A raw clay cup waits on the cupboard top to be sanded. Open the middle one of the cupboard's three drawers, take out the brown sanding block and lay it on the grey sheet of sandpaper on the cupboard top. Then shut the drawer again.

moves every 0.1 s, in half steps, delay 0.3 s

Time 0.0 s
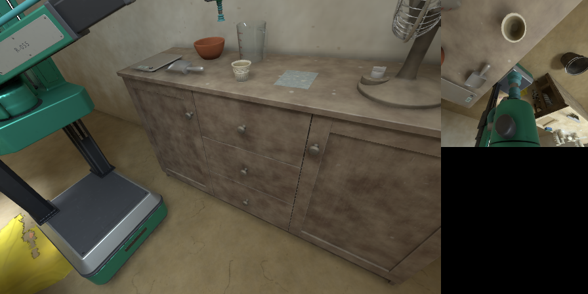C540 R496525434501600502540502408040e472484430

hold
R497506490499494496500
R493516475499484488500
R489528461497476482500
R489538453496472478500
R493548452498470478500
R496554454498470478500
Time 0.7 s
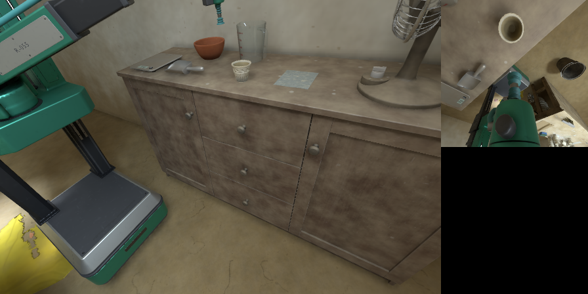C540 R495527431507600502547498412040e469485428

R498560453496470478500
R498562453496468478500
R497564451498468478500
R498564455498470478500
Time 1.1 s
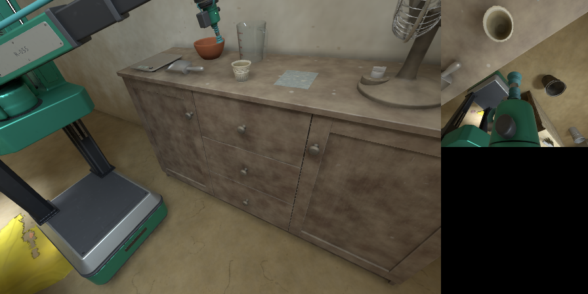C540 R494538421522597503564487424040e460495418

R498566455496470476500
R499568457496470476500
R500570461498470478500
R500570463498470478500
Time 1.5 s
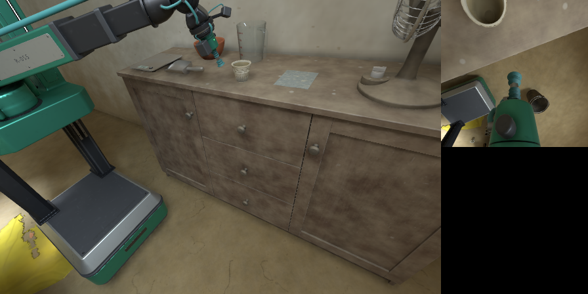C540 R493552411537593508577474441040e452509408

R501570466496470478500
R502574468496468478500
R503574472496468478500
R502576477498470476500
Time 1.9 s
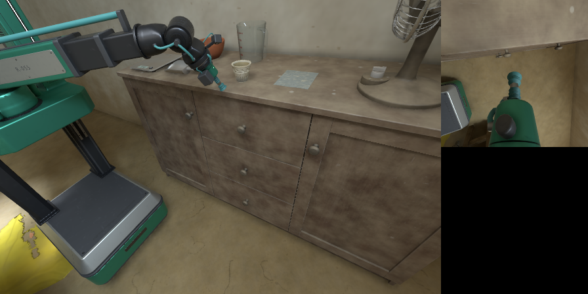C540 R493567402550585516582459460040e445525397

R503576481498470476500
R504578484496470478500
R506580486496470478500
R506582490496468478500
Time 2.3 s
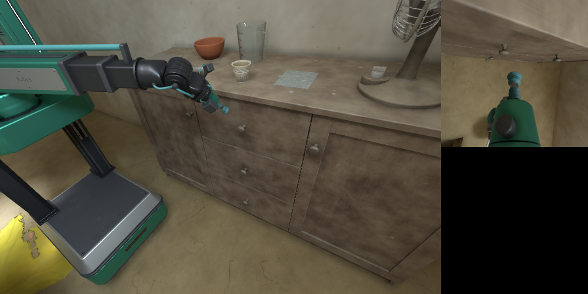C540 R494584396559576527581444480040e441543388

R505586495496468478500
R506584498496470478500
R506586500496470478500
R505586503496468478500
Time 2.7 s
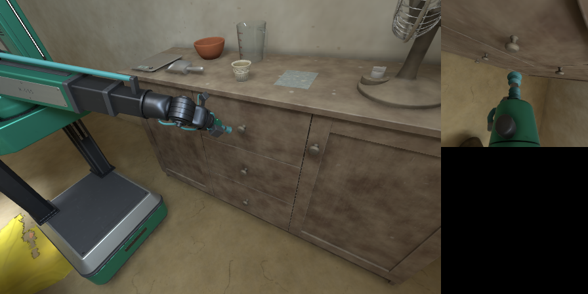C540 R495601394563567539573431500040e440561380

R506582507496468478500
R506580507496468476500
R506576509496470478500
R507574511496468478500
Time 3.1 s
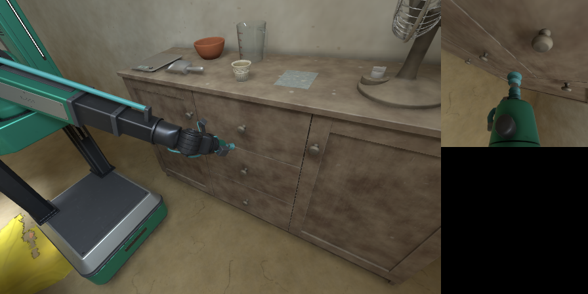C540 R496623394563556554556419519040e443586374

R508570512496468478500
R508570512498470478500
R510570514498472478500
R513568517497474480500
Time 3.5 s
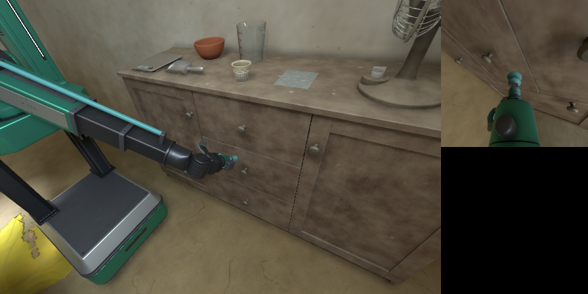C540 R498637396558549565539413530040e447600371

R513556517496480486500
R510540514498488492500
R507526511499492496500
R506516507
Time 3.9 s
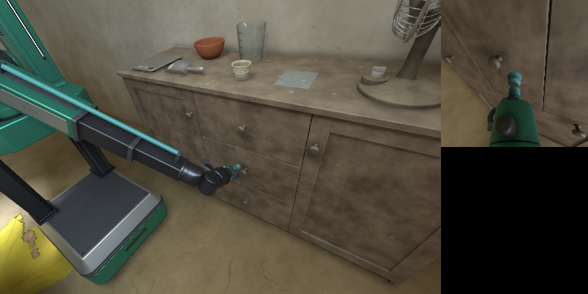C540 R500652400551541575518409538040e454618369

R503508503
hold
hold
R514506519
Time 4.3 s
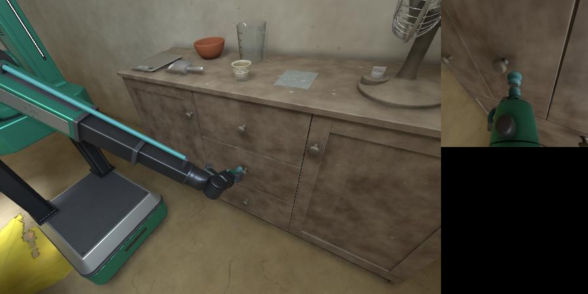C540 R502657402548541578514409539040e457624369

R526514541
R530518548
R526518541
R516526522
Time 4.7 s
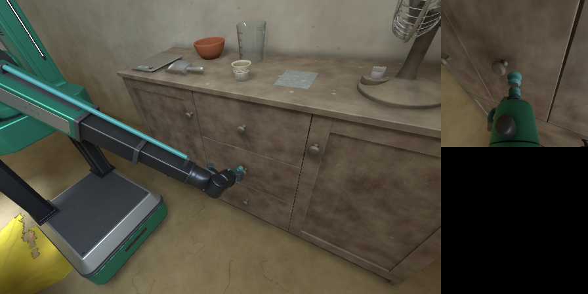C540 R503658405548541578514409539040e458625371

R504532507
R492522488
R481506468
R464504445
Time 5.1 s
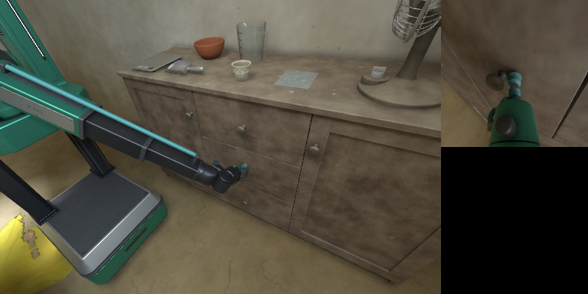C540 R508664412548541578514409539040e464631378

R453504426
R441502406
R441502404
R443502406
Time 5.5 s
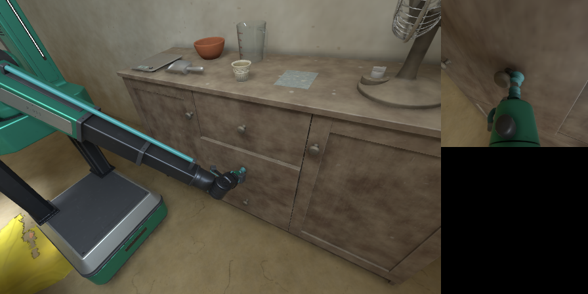C540 R503665405548540578514409539040e461632374

R443502406
R443502406
R444502408
R441502406
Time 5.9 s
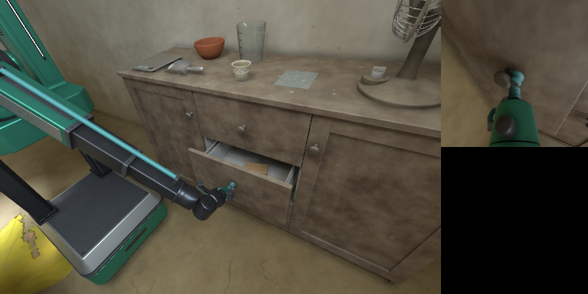C540 R491665385548540578514409539040e449631357

R442502408
R444502408
R447502411
R455502425
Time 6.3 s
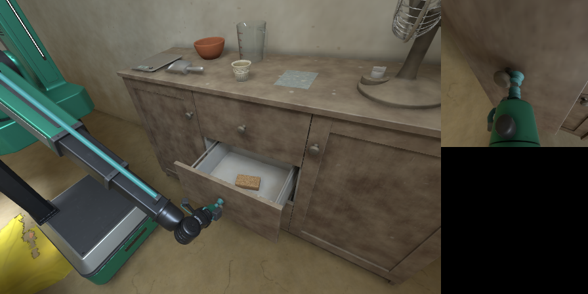C540 R479665365548540578514409539040e438631340

R466502445
R481502470
hold
hold
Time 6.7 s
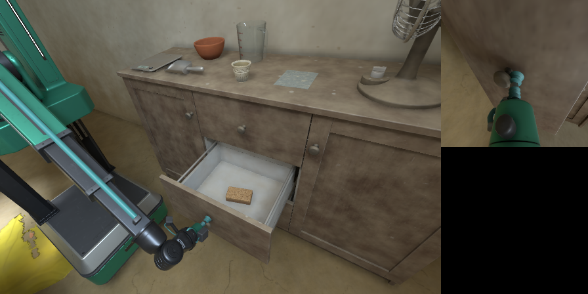C540 R468665348548540578514409539040e427631322

hold
R496464493494502502500
R492426486485506506500
R483398482475508509500
R482398486470510510500
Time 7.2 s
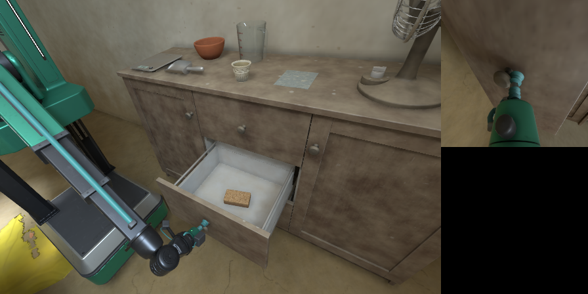C540 R467665346548541578514409539040e427631321

R494402508468512511500
R510410537466512511500
R526444565466512513500
R537480583466514513500
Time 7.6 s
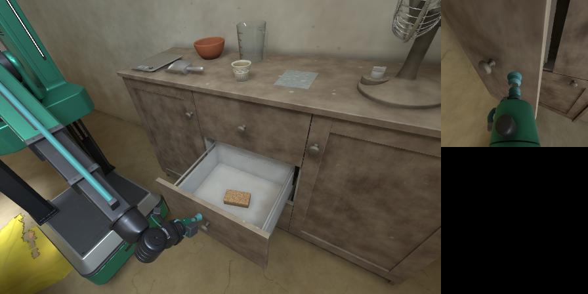C540 R464646343550555567522417552040e422608324

R543518588468512511500
R545546587468512511500
R542564578468512511500
R539574574468512511500
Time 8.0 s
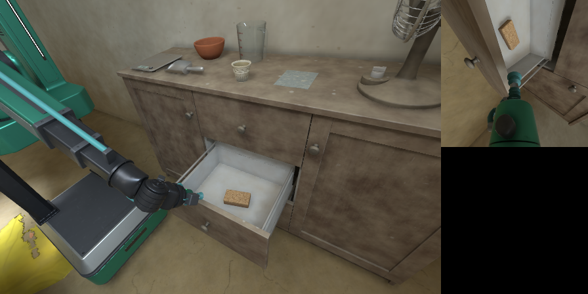C540 R469633355548575546535436568040e425588344

R535578569470510512500
R535582567470510512500
R532578558472510510500
R527570545477508508500
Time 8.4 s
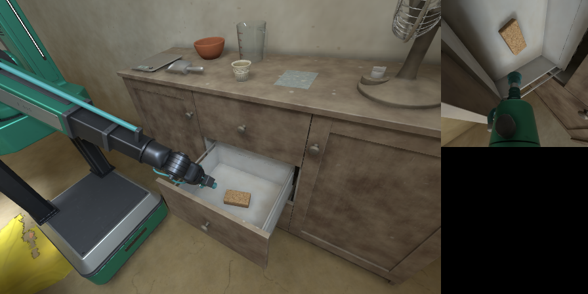C540 R478646373545587521545457578040e434593369

R520554528485506506500
R514536513
R507522504498502501500
R504514501
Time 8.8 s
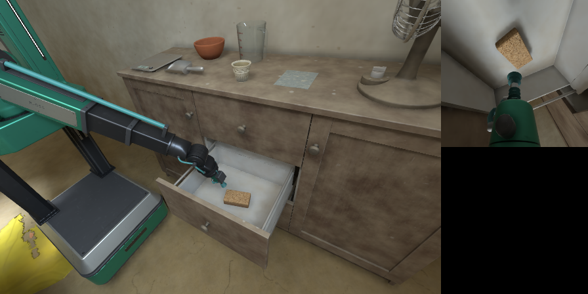C540 R485663386539592500553478582040e444606389

hold
hold
R500500500
hold
